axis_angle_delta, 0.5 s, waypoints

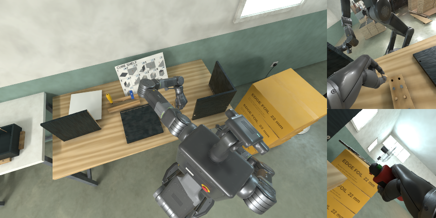R 499 -2 844, 70 -26 -66, 67 -8 74, 0, tips 16 38 119, 20 51 122, 5 44 120, -12 47 120, -29 61 108. L 247 440 879, -20 2 -98, 26 96 -4, 0, tips 15 -38 124, 16 -57 125, 6 -44 67, -10 -41 60, -22 -41 55. Base. Camera -295 1 2033, 34 38 -86, 73 -69 -2

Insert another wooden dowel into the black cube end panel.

right position: -3.2 4.3 2.2; rotation: -0.53 -0.49 0.69 20.3; thumb: 0.0 2.8 -1.3; index: -0.1 -1.8 -0.8; middle: 0.0 -0.1 -0.1; ring: 0.0 0.0 0.0; little: 0.2 -0.1 0.0
left position: 1.7 -0.9 1.8; rotation: 0.15 0.70 0.70 22.5; thumb: 0.0 -0.5 -0.1; index: 0.1 0.6 -0.1; middle: 0.0 0.0 0.0; ring: 0.0 0.0 0.0; little: 0.0 0.0 0.0
base: 0.0 0.0 0.0
